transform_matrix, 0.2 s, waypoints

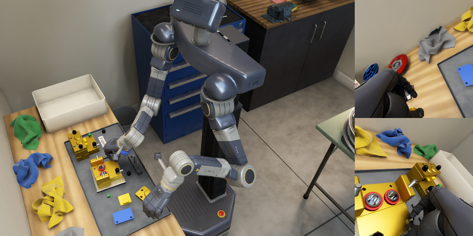R 451 -50 65, 4 -5 -100, 57 -82 6, 1, tips 13 35 124, 16 58 126, 6 45 63, -10 43 56, -22 42 51. L 424 353 196, 0 0 -100, -98 -17 0, 12, tips 15 -28 124, 15 -66 126, 6 -43 74, -10 -40 66, -22 -39 60. Base. Camera 638 915 1272, -34 -62 -71, -88 48 0
right matrix: 0.821 0.569 0.041 0.451 0.570 -0.820 -0.047 -0.050 0.007 0.062 -0.998 0.065; gripper: 0.001; thumb: 0.013 0.035 0.124; index: 0.016 0.058 0.126; middle: 0.006 0.045 0.063; ring: -0.010 0.043 0.056; little: -0.022 0.042 0.051
left matrix: 0.175 -0.985 0.002 0.424 -0.985 -0.175 0.005 0.353 -0.004 -0.003 -1.000 0.196; gripper: 0.012; thumb: 0.015 -0.028 0.124; index: 0.015 -0.066 0.126; middle: 0.006 -0.043 0.074; ring: -0.010 -0.040 0.066; little: -0.022 -0.039 0.060
base: 0.000 0.000 0.000

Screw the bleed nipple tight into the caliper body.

right matrix: 0.938 0.345 0.034 0.453 0.346 -0.936 -0.062 -0.048 0.010 0.070 -0.998 0.066; thumb: 0.018 0.047 0.120; index: 0.018 0.045 0.121; ring: -0.011 0.043 0.056; little: -0.021 0.041 0.051
left matrix: 0.175 -0.985 0.001 0.425 -0.985 -0.175 0.004 0.354 -0.004 -0.002 -1.000 0.195; gripper: 0.011; thumb: 0.015 -0.027 0.124; index: 0.015 -0.065 0.126; ring: -0.010 -0.040 0.067; little: -0.021 -0.040 0.060
